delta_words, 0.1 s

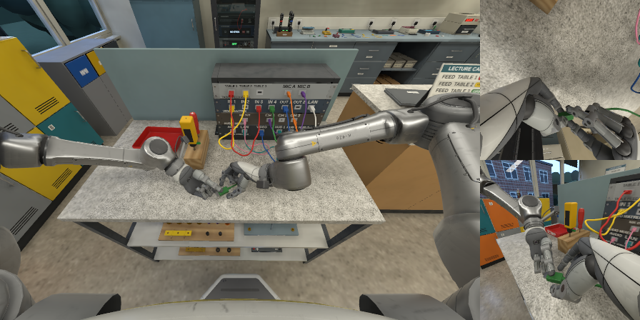R -47 461 284, -57 79 -22, -50 -12 86, 19, tips 15 26 134, 17 75 135, 7 47 80, -11 44 72. L -69 467 279, 90 7 -42, 4 -100 -8, 0, tips 17 -41 134, 18 -62 135, 7 -48 68, -11 -47 61. Base. Head 0 48. Camera 1413, 0 74 67, 100 0 0

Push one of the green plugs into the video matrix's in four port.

R right 0 tipaway 0 close 3t501503500i499497500m500500500r500500500 L right 0t505470486i505529485r500499500 B500500500 E500499
